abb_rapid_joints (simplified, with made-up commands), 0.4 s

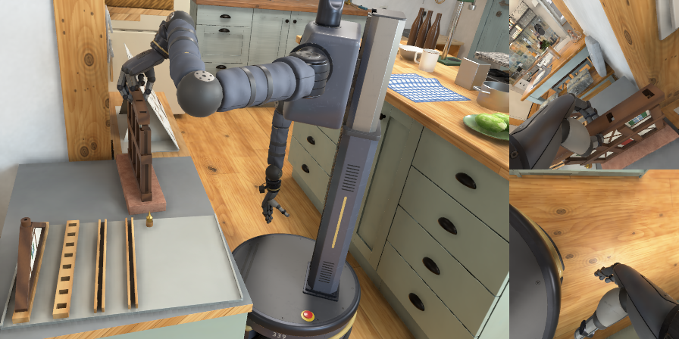R joints 21 25 -127 39 -123 11 -94, 121 -310 288, -65 17 -74, 69 -29 -67, 96, tips 15 -12 123, 21 106 124, 4 106 125, -13 107 122, -28 104 102. L joints 88 59 -73 123 58 -105 88, 503 280 979, 1 1 -100, -83 -55 -1, 22, tips 14 -28 124, 23 -64 125, 6 -65 125, -10 -43 56, -22 -42 51. Torso joints 603. Base. Camera -10 1325 1413, 14 -87 -48, -97 -22 12
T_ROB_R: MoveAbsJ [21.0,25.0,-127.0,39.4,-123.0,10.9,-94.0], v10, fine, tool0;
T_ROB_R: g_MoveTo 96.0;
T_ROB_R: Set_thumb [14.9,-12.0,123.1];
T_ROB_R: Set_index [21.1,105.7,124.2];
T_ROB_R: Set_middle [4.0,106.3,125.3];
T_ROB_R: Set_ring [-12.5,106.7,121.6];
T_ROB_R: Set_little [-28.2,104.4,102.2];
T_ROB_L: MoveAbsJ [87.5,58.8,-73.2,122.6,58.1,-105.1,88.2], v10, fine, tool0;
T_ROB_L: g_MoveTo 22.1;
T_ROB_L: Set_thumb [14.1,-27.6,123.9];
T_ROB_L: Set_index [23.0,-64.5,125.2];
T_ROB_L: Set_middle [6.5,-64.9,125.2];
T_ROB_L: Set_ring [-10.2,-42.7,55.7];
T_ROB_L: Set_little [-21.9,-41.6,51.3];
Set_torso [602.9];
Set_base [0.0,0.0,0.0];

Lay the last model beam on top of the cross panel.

T_ROB_L: MoveAbsJ [86.7,58.4,-73.5,122.4,57.7,-105.7,90.1], v20, fine, tool0;
T_ROB_L: g_MoveTo 7.2;
T_ROB_L: Set_thumb [17.4,-54.5,113.9];
T_ROB_L: Set_index [21.3,-50.2,120.4];
T_ROB_L: Set_middle [5.1,-51.4,120.0];
T_ROB_L: Set_ring [-10.6,-42.1,56.1];
T_ROB_L: Set_little [-21.2,-40.7,52.1];
